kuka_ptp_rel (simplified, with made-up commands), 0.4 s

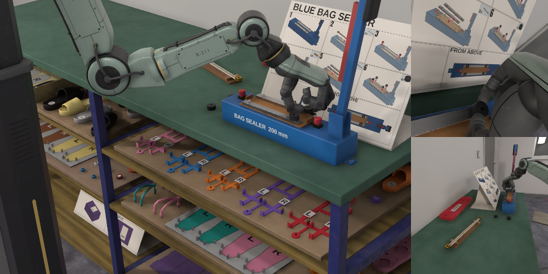R joints 42 9 101 -3 -71 2, 508 -372 71, 1 -5 -100, 72 -70 4, 7, tips 23 36 128, 24 73 131, 8 52 80, -13 49 71. Torso joints 715. Base. Camera -673 -1318 795, 59 66 -46, 73 -68 -5

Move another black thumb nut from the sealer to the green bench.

PTP_REL {A1 3.20, A2 1.14, A3 -0.90, A4 9.70, A5 -1.08, A6 -14.96}
GRIP(0.0)
SET_middle({middle_x 0.0, middle_y 1.0, middle_z -2.1})
SET_ring({ring_x 0.0, ring_y 1.2, ring_z -2.8})
